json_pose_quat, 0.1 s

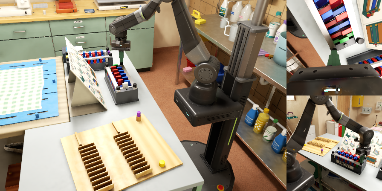R 420 -386 963, 0 0 -100, 95 -33 0, 0. Base. Camera 730 931 1630, -27 -78 -57, -95 31 3
{"arm": {"position": [0.420, -0.386, 0.963], "rotation": [0.001, 0.814, 0.581, 0.000], "gripper": 0.000}, "base": [0.000, 0.000, 0.000]}

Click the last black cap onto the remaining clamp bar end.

{"arm": {"position": [0.420, -0.386, 0.962], "rotation": [-0.001, 0.814, 0.580, -0.001]}}
